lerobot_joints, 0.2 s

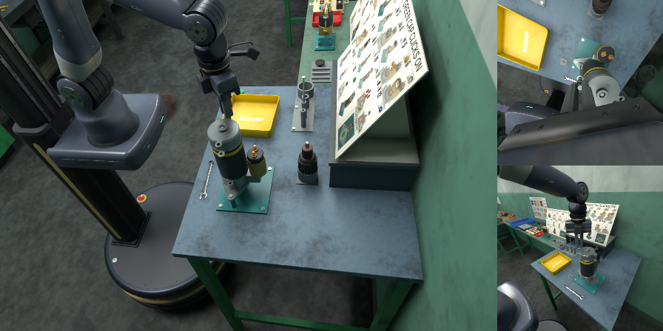R joints 10 23 89 0 69 -48, 465 -67 255, -1 0 -100, 62 -79 -1, 10. Torso joints 529. Base. Camera 705 -664 793, -22 61 -76, 97 17 -14
{"j1.pos": 9.5, "j2.pos": 22.6, "j3.pos": 89.4, "j4.pos": 0.0, "j5.pos": 68.7, "j6.pos": -47.6, "grip.pos": 9, "t1.pos": 529.2, "forward.pos": 0.0, "left.pos": 0.0, "turn_left.pos": 0.0}

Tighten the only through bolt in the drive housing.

{"j1.pos": 9.5, "j2.pos": 22.5, "j3.pos": 89.3, "j4.pos": -0.2, "j5.pos": 68.5, "j6.pos": -20.5, "grip.pos": 0, "t1.pos": 529.3, "forward.pos": -0.1, "left.pos": 0.0, "turn_left.pos": 0.0}
